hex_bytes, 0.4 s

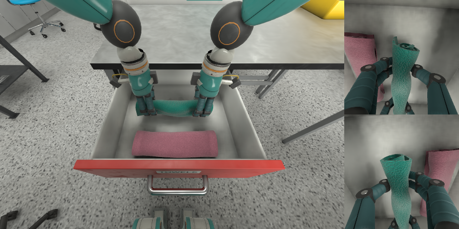R 86 327 248, -10 99 -3, 0 -3 -100, 22, tips 0 -22 145, 12 17 146, -12 18 147. L -68 326 250, 11 99 -4, 0 4 100, 18, tips 0 19 146, 12 -16 147, -12 -16 147. Base. Head 0 56. Camera 1027, 0 83 56, 100 0 0

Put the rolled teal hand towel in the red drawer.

81887B8F575280280FD5E80080080080080080080080080081D78F8FB89D8017F0DEB800800800800800800800800800800800800800800
